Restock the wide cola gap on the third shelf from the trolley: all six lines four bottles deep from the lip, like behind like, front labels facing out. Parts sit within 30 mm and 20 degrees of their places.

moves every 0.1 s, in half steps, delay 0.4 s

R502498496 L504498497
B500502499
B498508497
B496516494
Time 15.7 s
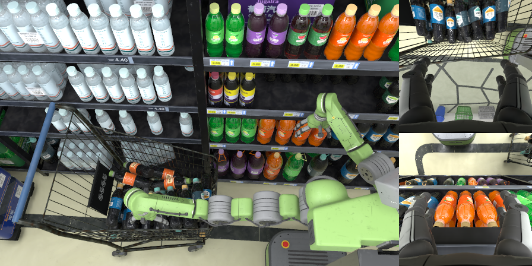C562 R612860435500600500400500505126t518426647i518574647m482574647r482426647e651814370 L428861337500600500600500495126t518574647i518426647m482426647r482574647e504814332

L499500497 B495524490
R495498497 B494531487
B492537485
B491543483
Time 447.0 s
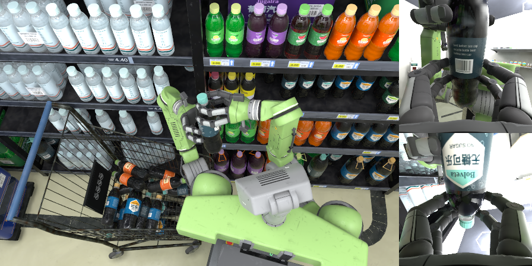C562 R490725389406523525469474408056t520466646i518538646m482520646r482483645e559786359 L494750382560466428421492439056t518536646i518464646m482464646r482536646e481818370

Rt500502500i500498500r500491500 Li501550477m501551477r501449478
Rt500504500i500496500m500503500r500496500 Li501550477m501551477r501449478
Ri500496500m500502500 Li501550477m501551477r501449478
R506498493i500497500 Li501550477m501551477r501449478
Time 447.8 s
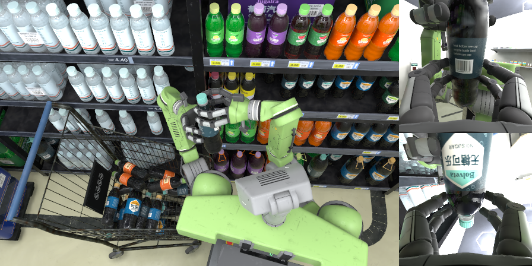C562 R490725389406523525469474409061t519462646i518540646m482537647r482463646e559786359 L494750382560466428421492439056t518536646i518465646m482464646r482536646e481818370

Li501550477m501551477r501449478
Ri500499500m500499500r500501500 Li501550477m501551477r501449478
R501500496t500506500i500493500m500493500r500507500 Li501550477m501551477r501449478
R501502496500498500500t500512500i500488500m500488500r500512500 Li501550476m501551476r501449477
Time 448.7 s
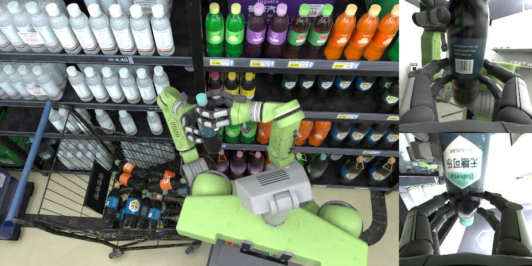C562 R492725389406522526469474408056t519465647i518537647m482529647r482471646e559787358 L494750382560466428421492439056t518537646i518465646m482465646r482536646e481818370

R501490498t500525493i500465489m500470484r500529484
Rt500536487i500450478m500457471r500543471
Rt500536486i500450477m500457471r500542472 Li501550477m501550477r501449478
Rm500459473r500540474 Li501550477m501550477r501449478
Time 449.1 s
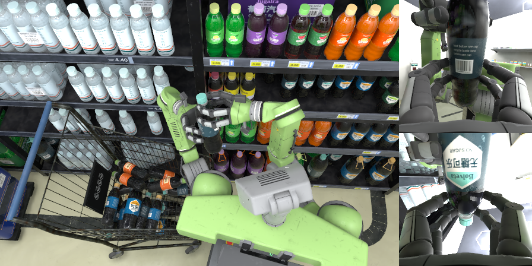C562 R491725389406522525469474408057t519464646i518536647m482519647r482481647e559786359 L494750382560466428421492439056t518536646i518465646m482465646r482536646e481818370

Li501550477m501550477r501449478
R504498495500500500500t499535487r500539475 Li501550477m501550477r501449478
Li501550477m501550477r501449478
R501498496 Li501550477m501550477r501449478
Li501550477m501550477r501449478
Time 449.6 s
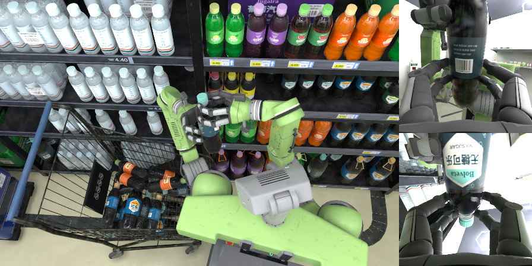C562 R491724389406522525469474408052t519466645i518535646m482517645r482484644e559786359 L494750382560466427421491439055t518536646i518465646m482465646r482536646e481817371

L504498495500500500500i501550477m501550476r501449478
L504498495i501550477m501550476r501449478
Rt500522494i500468490m500473487r500525488 Li501550477m501550476r501449478
Rt500504500i500494500m500495499r500505499 Li501550477m501550477r501449478
Rt500499500i500501500m500501500r500499500 Li501550477m501550477r501449478
Rt500499500i500501500m500501500 Li501550477m501550476r501449478
Rt500499500i500501500m500501500r500499500 Li501550477m501550476r501449478
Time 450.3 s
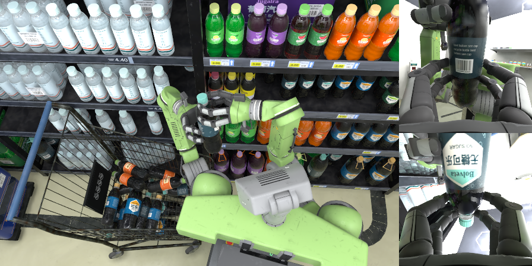C562 R491725389406523525470474408052t518466645i518534646m482517645r482484644e559785359 L494750382560466427421491439055t518536646i518465646m482465646r482536646e481818371

Rt500499500i500501500m500501500r500499500 Li501550477m501550477r501449478
Rt500494500i500505500m500509500r500490500 Li501550477m501550477r501449478
Rt500494500m500515500r500483500 Li501550477m501550477r501449478
Rt500496501i500503501m500515501r500484501 Li501550477m501551477r501449478
Rt500501501i500499501 Li501550477m501551477r501449478
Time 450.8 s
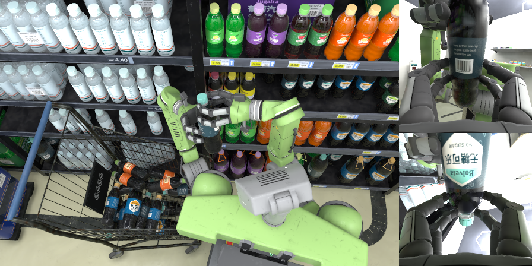C562 R491724389406522525469474408058t518463646i518537646m482520646r482481645e559785359 L494750382560466427421492439056t518536646i518465646m482465646r482536646e481818370

R505500495t500503500i500497500 Li501550477m501551477r501449478
R510504492t500504500i500496500m500502500 Li501550477m501551476r501449478
R515506490501500502500t500503500 Li501550477m501551476r501449478
Li501550477m501550477r501449478
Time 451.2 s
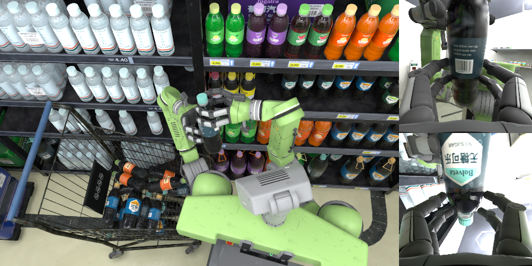C562 R491724389406522525469474408068t518458646i518542647m482534646r482466646e559785359 L494750382560466427421491439056t518536646i518465646m482465646r482536646e481818370

R506500493500500500500 Li501550477m501550477r501449478
Li501550477m501551477r501449478
Li501550477m501551477r501449478
Li501550477m501551477r501449478
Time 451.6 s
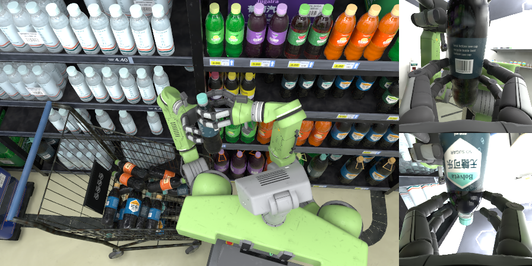C562 R493725388406521525469474408060t518462646i518538647m482537647r482463646e560787359 L494750382560466427421491439056t518536646i518465646m482465646r482536646e481818370

R501498496 Li501550477m501551477r501449478
Rt500504500i500495500m500495500r500504500 Li501550477m501551477r501449478
Rt500510500i500490500m500490500r500510500 Li501550477m501551476r501449478
Rt500499500i500500499m500488500r500512500 Li501550477m501551476r501449478
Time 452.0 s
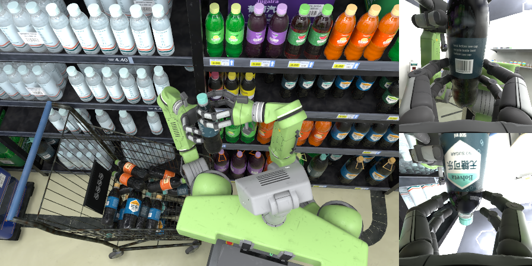C562 R493725388406522525469474408060t518462646i518538647m482537647r482463646e560787358 L494750382560466427421491439056t518536646i518465646m482465646r482536646e481818370

Rt500499500i500501499m500488500r500512500 Li501550477m501550476r501449478
Rm500488500r500512500 Li501550477m501550477r501449478
Rm500488500r500512500 Li501550477m501550477r501449478
Rt500505499i500494499m500495498r500504498 Li501550477m501551477r501449478
Rt500520495i500473494m500476489r500523489 Li501550477m501551476r501449478
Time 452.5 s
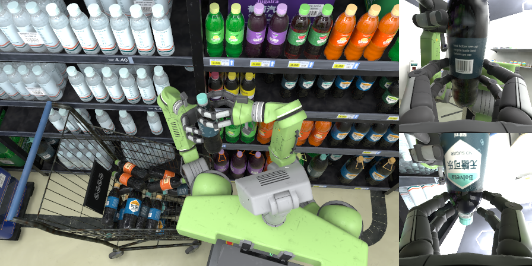C562 R493725388406522525469474408058t518464647i518537647m482529647r482471647e560787358 L494750382560466427421492439056t518536646i518465646m482465646r482536646e481818370

Rt500532490i500456484m500460476r500540477 Li501550477m501551476r501449478
Rt500537486i500450478m500454470r500545471 Li501550477m501550477r501449478
Li501550477m501550477r501449478
Rm500456472r500543473 L501496496i501550477m501550477r501449478
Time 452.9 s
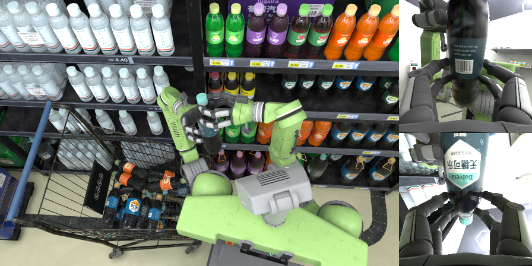C562 R493725388406522525469474408059t518463647i518538646m482522648r482478648e560787358 L494750382560466427421492439056t518536646i518465646m482465646r482536646e481818370

Rr500542473 Li501550477m501550477r501449478
R503498497 Li501550477m501550477r501449478
R503496497 Li501550477m501550477r501449478
R502492499 Li501550477m501550477r501449478
R502492499 Li501550477m501550477r501449478
R503492497 Li501550477m501550477r501449478
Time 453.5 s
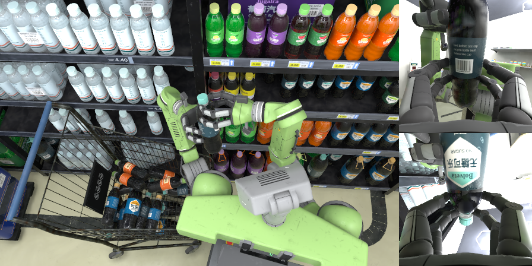C562 R493725388406522525469474408053t519466646i518535646m482519646r482482645e560787358 L494750382560466427421491439055t518536646i518465646m482465646r482536646e480818371

Li501550477m501550477r501449478
Li501550477m501550477r501449478
Li501550477m501550477r501449478
L504496495500500500500i501550477m501550477r501449478
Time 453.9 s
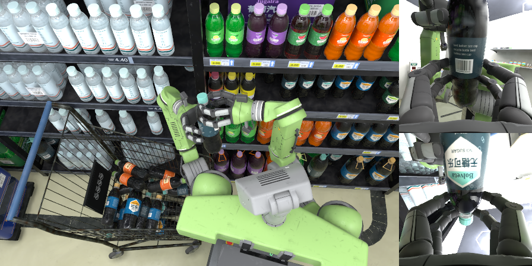C562 R493725389406522525469474408053t519466646i518535646m482519646r482482645e560786359 L494750382560466427421491439055t518536646i518465646m482465646r482536646e480817371

Ri500450477r500541474 Li501550477m501550477r501449478
Li501550477m501550477r501449478
Li501550477m501550477r501449478
L501500496t500474493i501538487m501538487r501462488
Lt500492499i500512498m500512498r500488498
Lt500501500i500500501m500499500r500500501
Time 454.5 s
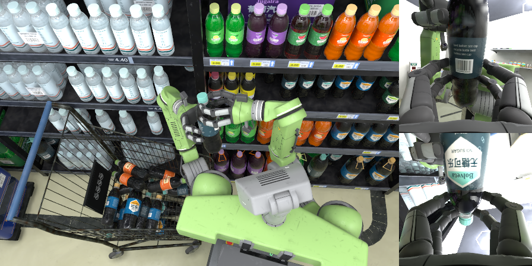C562 R493724389406522525469474408053t519466646i518535646m482519646r482482645e560786359 L494750382560466428421491439055t518536646i518465646m482465646r482536646e480817371

L504500495t500501500i500499500r500501500
Lt500501500i500499500m500499500r500501500
Lt500502500i500499500m500499500r500501500
Lt500506500i500495500m500494500r500505500
Lt500512500i500487500m500487500r500512500
Lt500515500i500484500m500484500r500516500
Lt500516500i500483500m500483500r500517500
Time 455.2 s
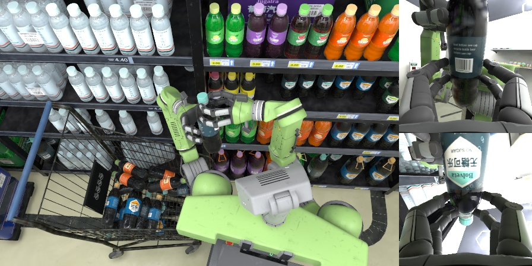C562 R493724389406522525469474408053t519466646i518535646m482519646r482482645e560786359 L494750382560466428421491439062t518539646i518461646m482461646r482539646e480817371

Lt500514501i500483500m500484500r500517500
Rm500457473r500541475 Lt500516500i500483500m500483500r500517500
Lt500510501i500487500m500487500r500512500
Lt500508500
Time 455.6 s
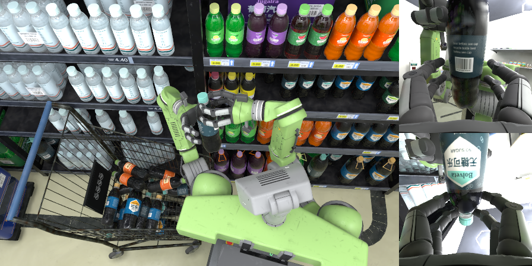C562 R493724389406522525469474408053t519466646i518535646m482519646r482482645e560786359 L494750382560466428421491439085t518551646i518450647m482450647r482550647e480818371

Lt500503500
hold
hold
Lt500499500
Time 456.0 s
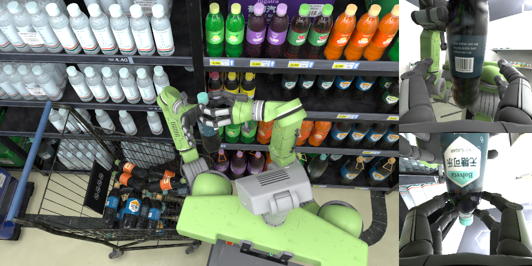C562 R493724389406522525469474408053t519466646i518535646m482519646r482482645e560786359 L494750382560466428421491439126t518571647i518429647m482429647r482571647e480818371

L500500500
L489508511502500501500
L476516529
L461524545
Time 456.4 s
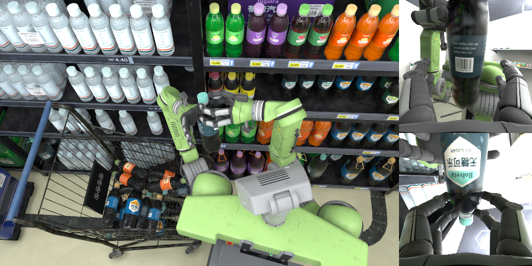C562 R493724389406522525469474408053t519466646i518535646m482519646r482482645e560786359 L494750382560466428421491439126t518573647i518426647m482426647r482573647e480818371

L451530551499502496500
L447536533498512483500
Ri501450476m501457474r501541476 L448542507495524472500
L450546486496532462500
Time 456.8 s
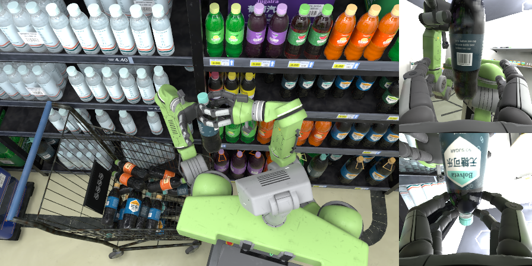C562 R493724388406522525469474408053t519466646i518535646m482519646r482482645e560786359 L490752387560466427421491439126t518573647i518426647m482426647r482573647e478819374

L448548478496534455500
L446550477496536453500
R505498497502502501500 L443554482496538453500
R509504506508508502500 L442554486499538452500
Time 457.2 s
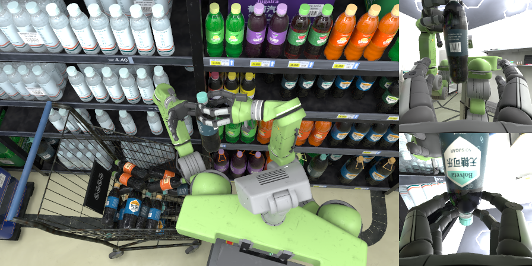C562 R492724389406522525469474408053t519466646i518535646m482519646r482482645e560786359 L476762392542455421413505451126t518573647i518426647m482427647r482573647e477828379

R518510517514514504500 L441554490499536452500
R533518530522524504500 L440552492503536451500
R547524540528534505500 L443552495505536452500
R557534549528544503500 L445550497509536453500
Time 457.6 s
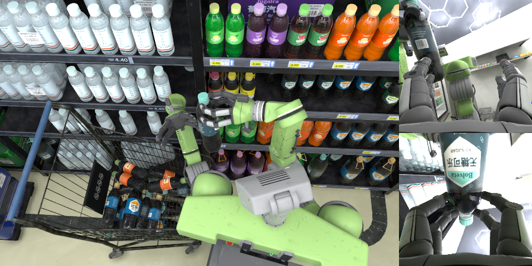C562 R493724389406521527469476408053t519466646i518535646m482519646r482482645e560786359 L465771389508445417409530471126t518573647i518426647m482427647r482573647e482836375

R563544557524552502500 L446548502509536451500
R565550559516556500500m501458474 L447548506511534451500
R569556560510558501500i501450475m501458474r501540477 L448548509512532449500
R572562561506560500500 L450548509514530450500
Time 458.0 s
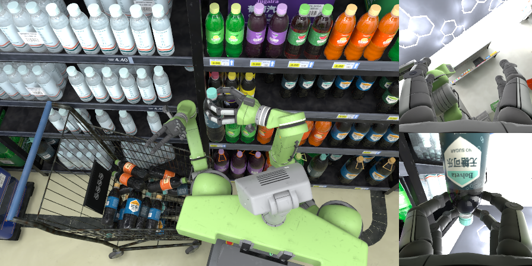C562 R502730399415510552447491415053t519466646i518535646m482519646r482482645e561800358 L449785389464452420423564496126t518573647i518426647m482427647r482573647e488844369

R576566562502560499500 L451548512514530450500
R581570559501560498500 L453550512514530450500
R585574554501558498500 L454552510514530450500
R584580550501554498500 L454554510514530448500
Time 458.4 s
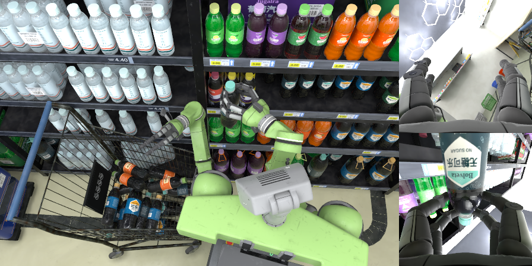C562 R515740411438504578421498438053t519466646i518535646m482519646r482482645e559812355 L438794391436473428449585514126t518573647i518426647m482427647r482573647e490845368

R581584547500550500500 L454554508512530447500
R578588548499546502500 L456556509514530450500
R576590548499544502500 L458558509516530450500
R576592548500540500500 L461558508516530450500
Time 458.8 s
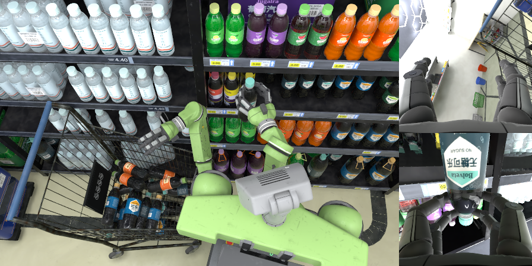C562 R533755425475504597403499475053t519466646i518535646m482519646r482482645e558826351 L428807394418506442486594530126t518573647i518426647m482427647r482573647e490846367

R572588547502536499500 L461560506516530450500
R561574550504528499500e518528488 L465560507517530451500e467504491
R547554554504520499500i501450475m501458475r501540477e518526509 L469560506519532451500e472488472
R530526566 L474560505521532452500
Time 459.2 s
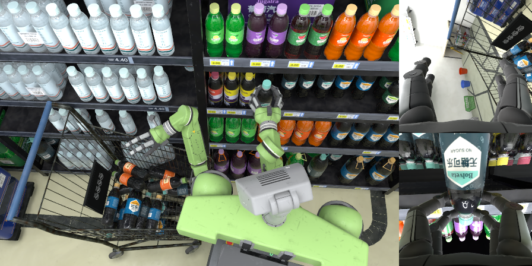C562 R552777437510504599400499510053t519466646i518535646m482519646r482482645e565843345 L417822398418546465532587538126t518573647i518426647m482427647r482573647e486845365

R514504576502504501500 L479562502521534452500
R507498581 L481562501521534454500
R506500578 L486564498522534456500
R507510572 L491566494524536457500
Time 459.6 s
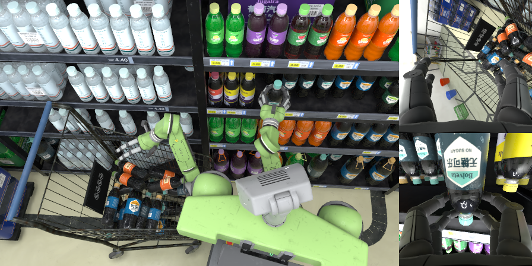C562 R561789447524501597403500524053t519466646i518535645m482519646r482482645e569849345 L411834400431571486563568536126t518573647i518426647m482427647r482573647e481845362

R507524566 L497566489524536457500
R506532562t499536486i501450475m501458475r501540478 L500566484526536459500
R506534555e502496515 L504564478529536462500e495490464
R504530545e503498519 L506558477530532467500
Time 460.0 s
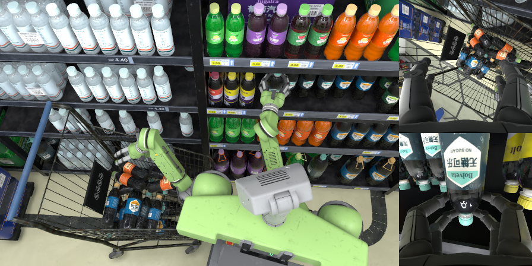C562 R563790465525501597403500525053t519466646i518535645m482519646r482482645e569845354 L408848401458590512589538526126t518573647i518426647m482427647r482573647e477841354

R502524530e502500515 L508546477530524473500
R501522519e502502509 L507534481524516482500
R501512511e503500503 L506520485516512488500
R503506503e502500501 L505510491
